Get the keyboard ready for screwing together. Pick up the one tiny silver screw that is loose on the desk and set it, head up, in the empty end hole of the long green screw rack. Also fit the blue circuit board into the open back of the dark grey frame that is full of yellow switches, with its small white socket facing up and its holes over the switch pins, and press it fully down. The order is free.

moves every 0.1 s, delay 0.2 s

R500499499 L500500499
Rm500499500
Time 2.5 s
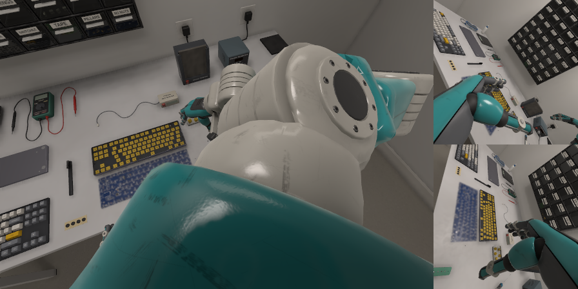C562 R490592310500600500408500539063t510492581i514569582m503570583r492570580l481569568e559551293 L460592253523486596591468473063t510508581i514431582m503430583r492430580l481431568e491575170 E433562

Ri499500500m500487499r500493501l500499501
R500500499t500500499i497500499m500471490r500472496l501484505
Ri496500498m501464475r501461481l504464497
Rt500500498i497500498m502474472r502468465l505460478
Rm501489480r501485469l503476470
Rr501497483l501493477
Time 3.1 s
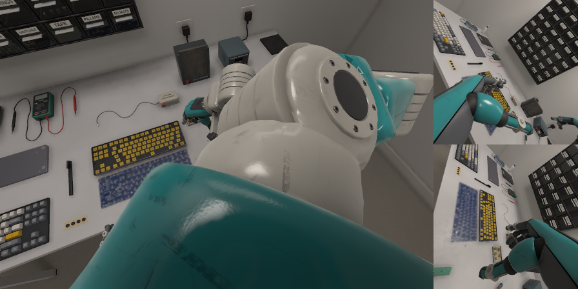C562 R490592310500600500408500539048t510493581i510568582m503534565r492534569l484540570e559551294 L460592253523486596591468473063t510508581i514431582m503430583r492430580l481431568e491575170 E433562

Rm500499496l500500491
Rm500500497
Rl501500499 Lt505498501i500498499m500499500
Lt524483500i501494497m500494499r500498499
Rl500500499 Lt538462491i502484491m500485497r499491497l498497498
Lt532446478i503480486m500474489r498481490l496494496
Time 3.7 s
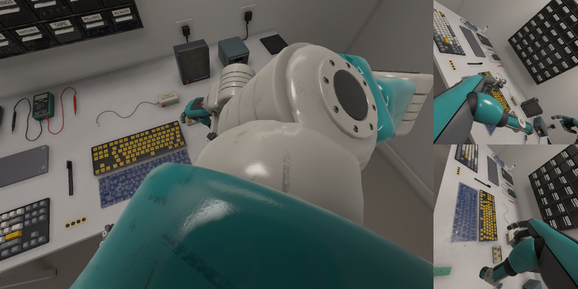C562 R490592310500600500408500539046t510493579i510569580m504529550r494526544l486525541e559551294 L460592253523486596591468473063t511507582i514430582m503430583r492430580l481431568e491575170 E433562

Lt506443469i503482486m500477486r497482489l494489491
Lt490460477r498489492l494490490
Rl500501499 Li501497496r499494494l496493492
Lt491492495i500499498m500497498r499495495l498498497
Ll499498498
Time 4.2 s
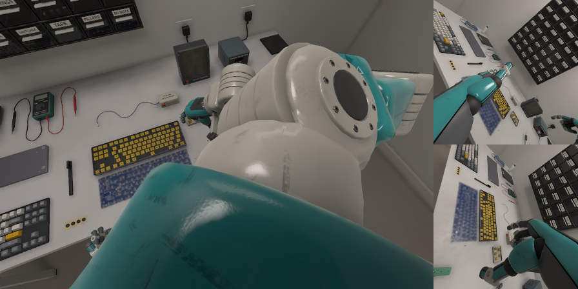C562 R490592310500600500408500539046t510493579i510569580m504529549r494526544l486525540e559551294 L460592253523486596591468473026t546440554i518406566m502401570r489410569l476422560e491575170 E433562

R499504506499503500500t500504501i500496501e497507499 L497499501498502504500t497498499i500499499r500498498
R498511516497508500500t501515502i501485502m500500498r500500498l500500499e492518496 L492500504494504510500
R496519527495513500500t500503497i500497496m500500499r499500500l501500500e486523500 L485501508489507517500
R493526534493517500500t500499495i500501495m500500501 L479502509484511523500m500500499
R491524532493516500500t499497495i499504495m500500501r500500501 L476503508480513527500l500500499
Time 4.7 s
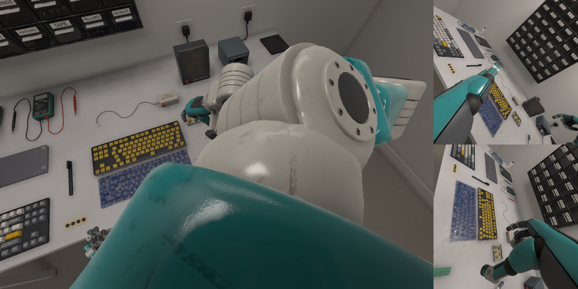C562 R490595313500600498410501544038t510498581i510563581m504529549r494526543l486526539e557554293 L459592254527491596592473472020t537432549i518405564m502399567r488405564l474419557e488575170 E433562

R491517523496511499500t500502495i500498495 L475503505479513528500m501500500
R493508512500503499500t500504496i500496496 L476502500479513528500
R495500501504497498500t500505497i500495497 L477501497478513528500l500500499
R497493493507492498500t500505499i500495499 L478499494478514527500l500500499
R496489488509489497500t500505500i500494500 L478498492478515525500
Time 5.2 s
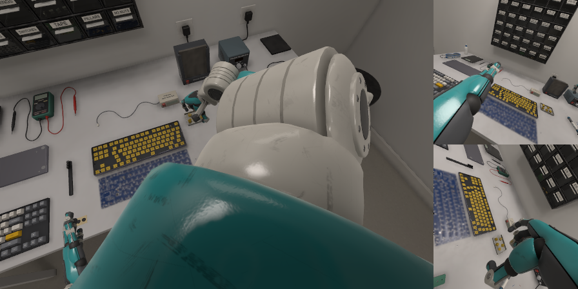C562 R486605327500599489421506561034t510501573i510560574m504529549r494526544l486526539e549561297 L448595257540539583589504455020t537432549i518405564m503399567r489405564l474420558e461568170 E433562

R496488486509488497500t500505500i500495500 L479497490477517524500l500500499
R496488486508489498500t500506499i500494500 L480496488476518524500l500498498
R495490490507490499500t501510499i501495500 L480494484476519523500
R495493494507493499500t501509500i501495500 L481493481476521521500
R495496497505496499500t501507500i501495500 L483492481478519517500
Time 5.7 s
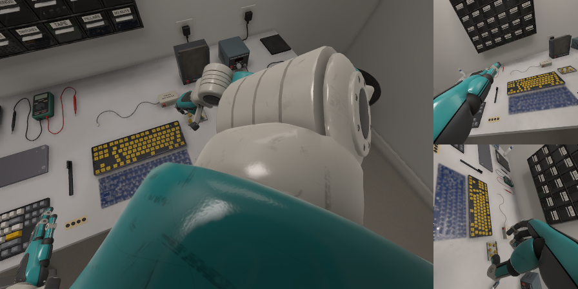C562 R484600322505600504412502547022t510509572i510552573m504529549r494526544l486526539e550560299 L436595252530584546567516427020t537432549i518405564m503399567r489405564l474421559e439545175 E433562

R497498499503498500500t500502500i500495500 L486492482482515513500
R498499500501499500500i500496500 L488492483485513510500l500500499e499468512
R499499500501499500500t500501500 L490492483486512509500e502482503
Ri500499500 L492491484487512507500e502489500
Rt501506498i502492497m500500499r500500499l500500499 L494492485488511505500l499500500e502490499
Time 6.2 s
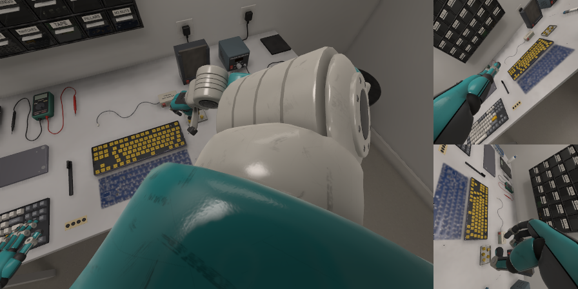C562 R481598321505599512408500540009t511517572i511544573m504529549r494526544l486526539e549560300 L427592242512599505538500407020t537432549i518405564m503399568r489405564l474419557e433521184 E433562

Rt500501500i500499500m501500500r500500499l499500500 L497495490493507503500e501494500
Rt501508497i501492497m500500499l500500499 Le500499502
Rt500498501i499503501m500500501r500500501l500500501 L501499499500501500500l500499499
hold
Ri499505502
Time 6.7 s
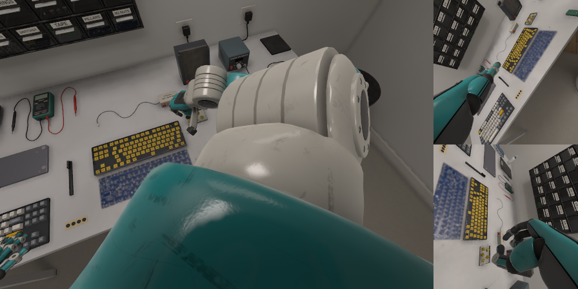C562 R481598321505599513408500540002t511522571i512539572m504529548r494526543l486526539e549560300 L424590236503599488524488404020t537432549i518405564m503399568r489405564l473420558e434517183 E433562

hold
Ll500500499
R502499498l500500499 L502500498
L503500498
Ll500500499
Ll500500499
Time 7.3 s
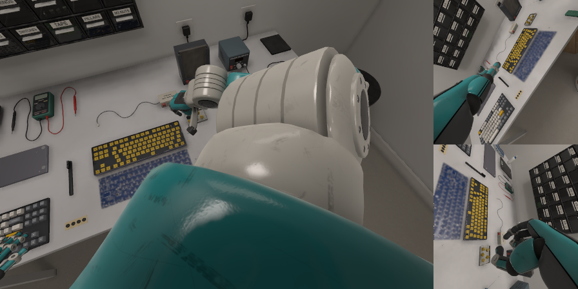C562 R481598321505599513408500539007t511519572i511543573m504529549r494526544l486526540e549560300 L424589236503599488524488404020t537432549i518405564m503399568r489405564l474420558e434517184 E433562

hold
Ll500498497
R501500499 L502501499
R501504499e499506500 L502505499e500511496
R501510499e498513499 L501510499e500521493
R501515498e498520499 L501516499e500527492
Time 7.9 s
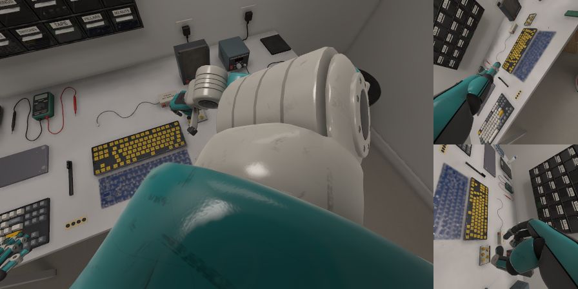C562 R481598321505599513408500539007t511519572i511543573m504529549r494526544l486526539e549560300 L424590236503599488524488404020t537432549i518405564m503399568r489405564l474421559e434517183 E433562

R501520498e498524499 L501520499e500531493
R501525499e498526499 L501525499e500535494
R501528500500500500500e497527498 L502529499e499537495
R501525500e497526498 L502526499e500534496
R501522499e498524499 L501522499e500529496
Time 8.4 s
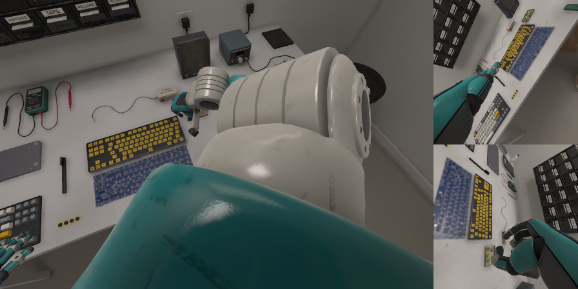C562 R482599321506599513408500539007t511519572i511543573m504529549r494526544l486526539e549560298 L425590236503599488524488404020t537432549i518405564m503399568r489405564l474421558e435522179 E433562

R501522499e498524499 L501522499e500529497
R501521499e498523500 L501521499e500528497
R501521499e498523500 L501521499e500528497
R501521499e498523500 L501521499e500528498
R501521499e498523500 L501522499e500528498
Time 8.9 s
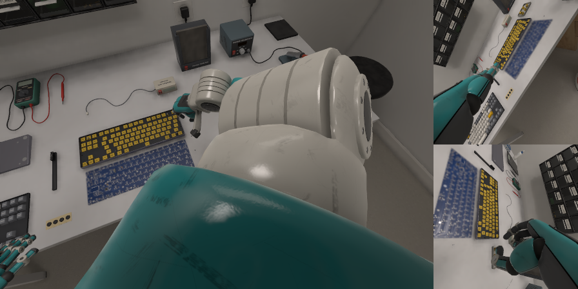C562 R483600320506599513408500539007t511519572i511543573m504529549r494526544l486526539e550561297 L425591235503599488524488404020t537432549i518405564m503399568r489405564l474421558e436526176 E433562

R501521499e498523500 L501522499e500528498
R501522499e498523500 L501521500e500528498
R501522499e498523500 L501522500e500529498
R501521500e498523500 L501521499e500529498
R501522500e498524500 L501522499e500529498
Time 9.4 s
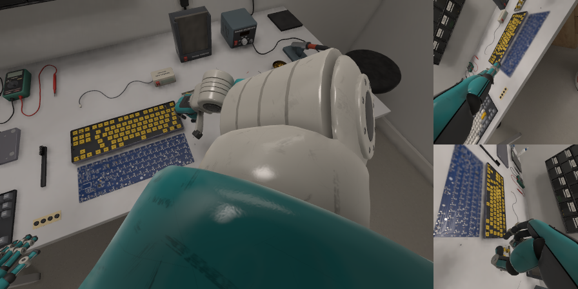C562 R484600320506599513408500540007t511519572i511543573m504529549r494526544l486526539e551561296 L427591235503599488524488404020t537432549i518405564m503399568r489405564l474421558e437529174 E433562

R501522499e498524499 L501522499e500530498
R501521499e498524499 L501522499e500530498
R501520499e498523500 L501520499e501530498
R500517499e498522501 L501517499e501529497
R500512499e498517501 L501512500e501524497
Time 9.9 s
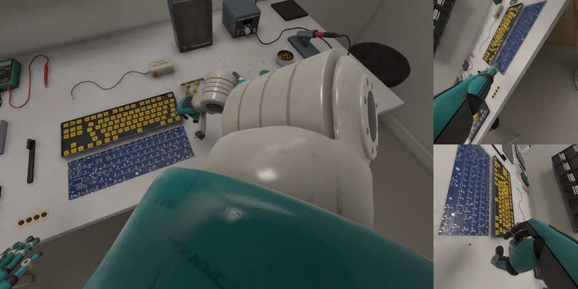C562 R485599319506599513408500540007t511519572i511543573m504529549r494526544l486526539e552561294 L428591234503599488524488404020t537432549i518405564m503399568r489405564l474421558e439533172 E433562

R501506500e499510500 L501506500e501516498
Le501508499
hold
R501500499 L501500499
hold
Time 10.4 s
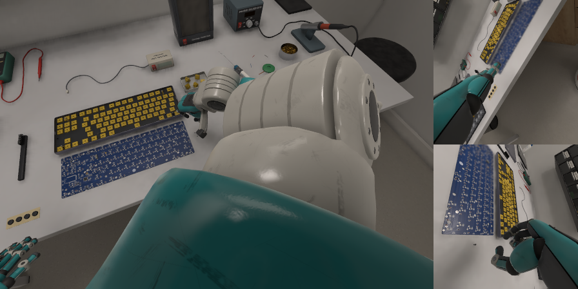C562 R486597319506599513408500539007t511519572i511543573m504529549r494526544l486526539e552562294 L429589234503599488524488404020t537432549i518405564m503399568r489405564l474421558e441537170 E433562

hold
E509498
E533493
E564486
E589481
E595479
E579482
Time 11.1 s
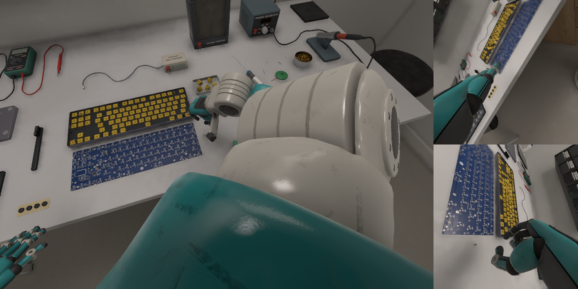C561 R496598320507599512413500550007t511519572i511543573m504529549r494526544l486526539e559563287 L429589242502599488513488402020t537432549i518405564m503399568r489405564l474421558e434538177 E440561

E549489
hold
hold
hold
hold
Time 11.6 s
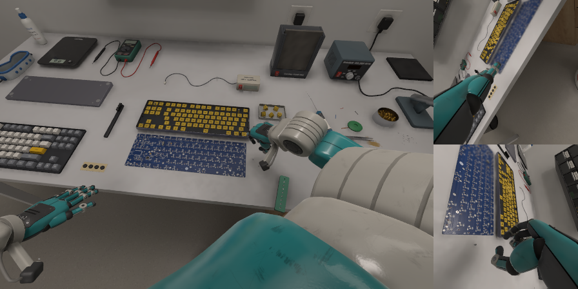C556 R528599315511599509438500578007t511519572i511543573m504529549r494526544l486526539e575564261 L437591267497599488476488404020t537432549i518405564m503399568r489405564l474421558e418539205 E462556

hold
hold
R501511499
R501523499
R501527499
R501524499
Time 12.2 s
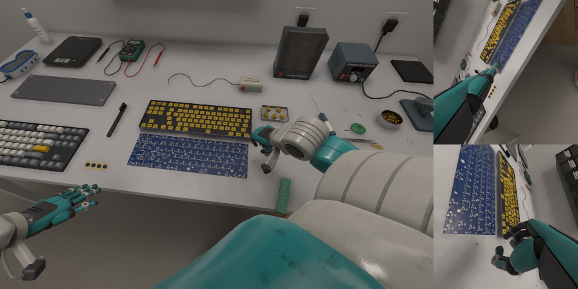C556 R529603314511599508438500579007t511519572i511543573m504529549r494526544l486526539e574565260 L437591267497599488475488404020t537432549i518405564m503399568r489405564l474421558e418539205 E462556

R501518499
R500513499
R500507500
hold
hold
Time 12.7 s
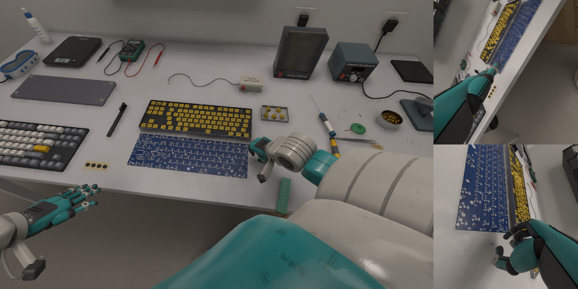C556 R529613314511599509438500579007t511519572i511543573m504529549r494526544l486526539e572568258 L437591267497599488475488404020t537432549i518405564m503399568r489405564l474421558e418539205 E462556

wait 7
R501500500
hold
hold
hold
R500505498
R500510498
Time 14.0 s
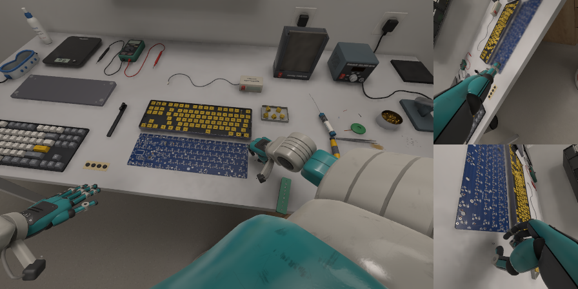C556 R529613315511599509438500579007t511519572i511543573m504529549r494526544l486526539e571568259 L437591267497599488475488404020t537432549i518405564m503399568r489405564l474421558e418539205 E462556

R501511499
R501508499
R500506499
R500504499
R501503499
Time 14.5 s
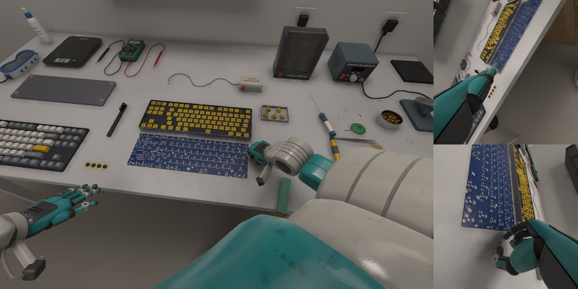C556 R529617314511599509438500579007t511519572i511543573m504529549r494526544l486526539e570570258 L437591267497599488475488404020t537432549i518405564m503399568r489405564l474421558e418539205 E462556

R501502499
hold
hold
hold
R500500500
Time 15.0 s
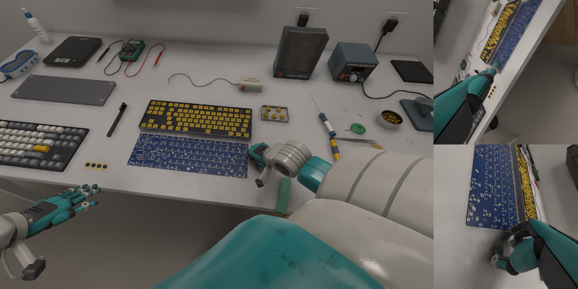C556 R529619314511599509438500579007t511519572i511543573m504529549r494526544l486526539e570570258 L437591267497599488475488404020t537432549i518405564m503399568r489405564l474421558e418539205 E462556

R500501500
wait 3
R501497500
R501494500
hold
R500498500
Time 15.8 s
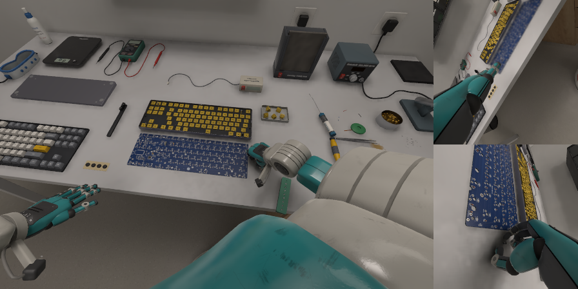C556 R529619315511599509438500579007t511519572i511543573m504529549r494526544l486526539e570570258 L437591267497599488475488404020t537432549i518405564m503399568r489405564l474421558e418539205 E462556

hold
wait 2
Rt500505500i501495500
hold
Ri501495500
Rt500502500i500495500
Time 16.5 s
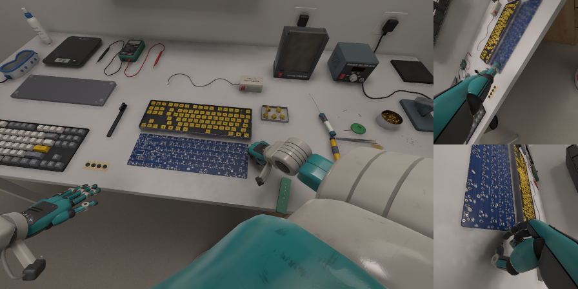C556 R529618315511599509438500579005t511520572i512542573m504529549r494526544l486526539e570570259 L437591267497599488475488404020t537432549i518405564m503399568r489405564l474421558e418539205 E462556

Rt500502500i500495500
Rt500502500
Rt500503500
Rt500504500i500498499
Rt500504500
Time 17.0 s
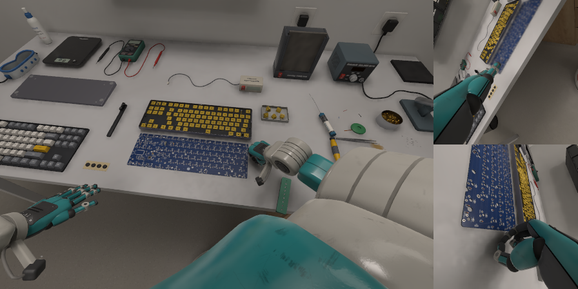C556 R529618315511599509438500579000t511525572i512534573m504529549r494526544l486526539e570570259 L437591267497599488475488404020t537432549i518405564m503399568r489405564l474421558e418539205 E462556

Rt500501499m500500499r500500499
hold
Rm500500499
Rm500500499r500500499
hold
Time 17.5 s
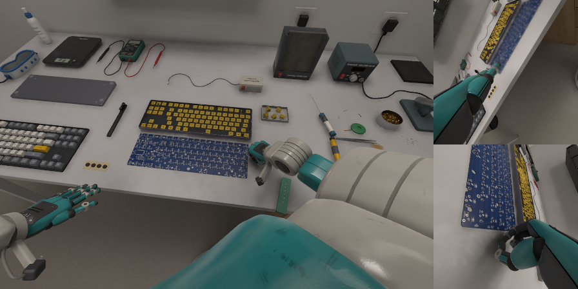C556 R529618315511599509438500579000t511526572i512534573m504529549r494526543l486526539e570570259 L437591267497599488475488404020t537432549i518405564m503399568r489405564l474421558e418539205 E462556

Rl500500499
Ri500498499
R501498499
R501496499
R500494499
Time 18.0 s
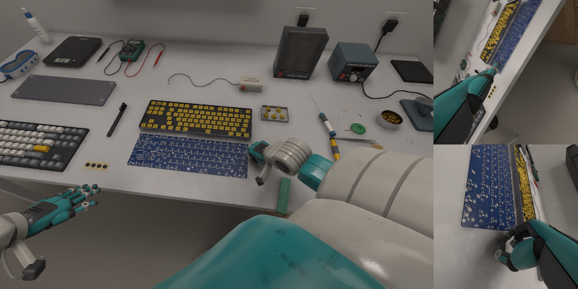C556 R529618315511599509438500579000t511526572i512533573m504529548r494526542l486526538e570570259 L437591267497599488475488404020t537432549i518405564m503399568r489405564l474421558e418539205 E462556

R500492499
R500490499
R501488499
R501487499
R500488499
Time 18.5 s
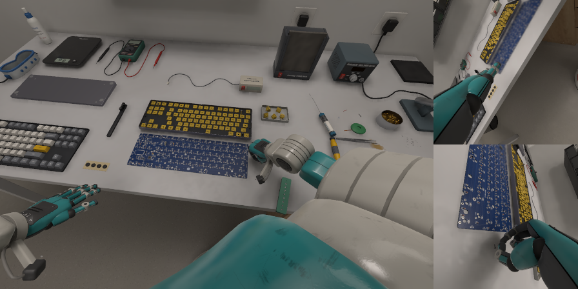C556 R529615315511599509438500579000t511526572i512533573m504529548r494526542l486526538e571569259 L437591267497599488475488404020t537432549i518405564m503399568r489405564l474421558e418539205 E462556

hold
hold
hold
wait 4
R502500500499506504500
R503500500498513508500t500499499i500501499
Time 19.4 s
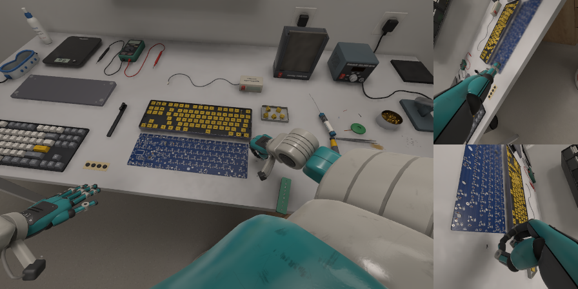C556 R529610315511599509438500579000t511526572i512533573m504529548r494526542l486526538e572567259 L437591267497599488475488404020t537432549i518405564m503399568r489405564l474421558e418539205 E462556

R502501499498516510500t500496500i499506500m500500501r500500501l500500501
R502501499498515511500t500494500i499509500
R502501499497515511500
R502502499497515510500
R503502499498516510500
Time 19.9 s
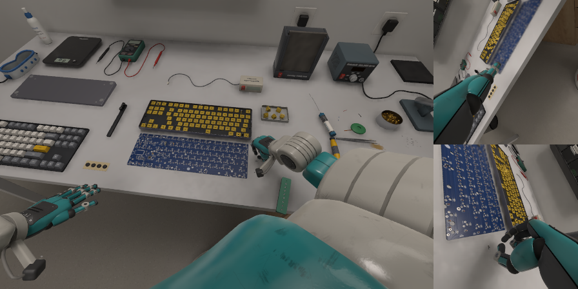C556 R530611315499600504456496590001t511523572i512538573m504529548r494526543l486526539e570570254 L437591267497599488475488404020t537432549i518405564m503399568r489405564l474421558e418539205 E462556

R503501499498516510500t500499500
R502501499497515510500
R502502499497515510500
R503502499498515510500
R503502499498515510500
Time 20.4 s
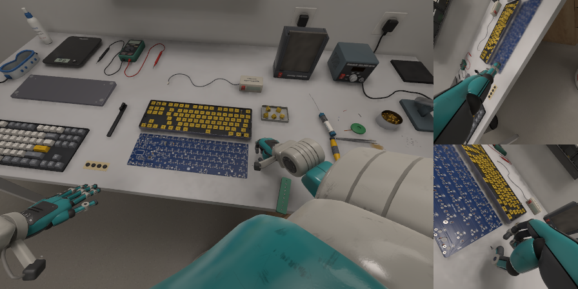C556 R530612315481598502483495598006t511519572i511542573m504529549r494526543l486526539e564574249 L437591267497599488475488404020t537432549i518405564m503399568r489405564l474421558e418539205 E462556

R502502499498515510500
R502503499498514510500e492504495
R502505499498510507500
R501507499499505504500e500500500
R501505499500502501500e501499502
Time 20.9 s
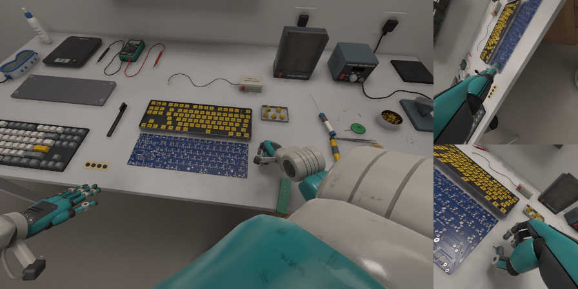C556 R531613315464593505511498599007t511519572i511542573m504529549r494526543l486526539e559577244 L437591267497599488475488404020t537432549i518405564m503399568r489405564l474421558e418539205 E462556

hold
hold
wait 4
R499501500
R499504501
R499506500
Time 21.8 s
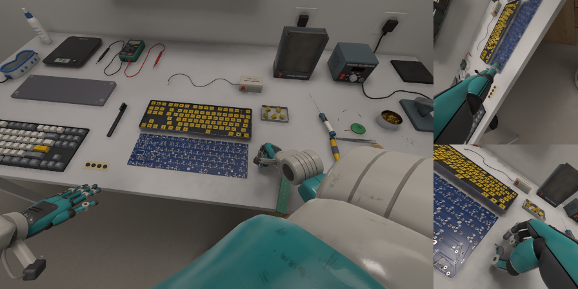C556 R531615315462592506516500599007t511519572i511542573m504529549r494526543l486526539e559577244 L437591267497599488475488404020t537432549i518405564m503399568r489405564l474421558e418539206 E462556

R500506500
R501505500
R501504500
R500503499
R500502499
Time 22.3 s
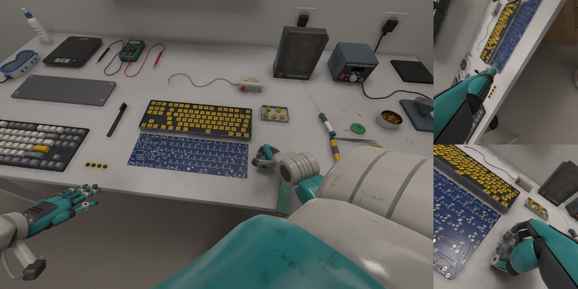C556 R530618315462592506516500599007t511519572i511542573m504529549r494526543l486526539e558578245 L437591267497599488475488404020t537432549i518405564m503399568r489405564l474421558e418539206 E462556

hold
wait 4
R501500499
R501501499
hold
hold
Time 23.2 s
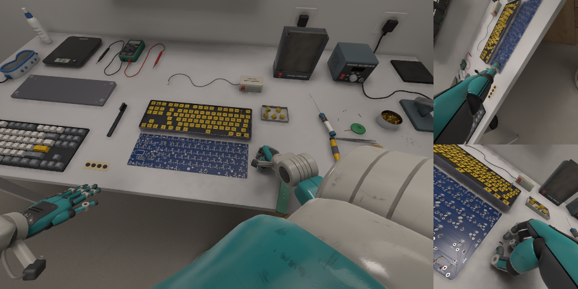C556 R530619315462592506516500599007t511519572i511542573m504529549r494526543l486526539e558578245 L437591267497599488475488404020t537432549i518405564m503399568r489405564l474421558e418539205 E462556

hold
hold
Ri500501500
hold
hold
R500499500
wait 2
R501499499t500505500i500495500
hold
Ri500495500
Rt500502500i500495500
Rt500502500i500495500
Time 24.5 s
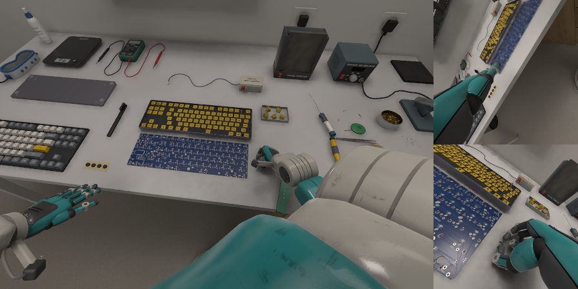C556 R530619315462592506516500599002t511522572i512540573m504529549r494526543l486526539e558578245 L437591267497599488475488404020t537432549i518405564m503399568r489405564l474421558e418539205 E462556

Rt500502500i501495499
Rt500503500
Rt500500499i500499499
hold
Rr500500499
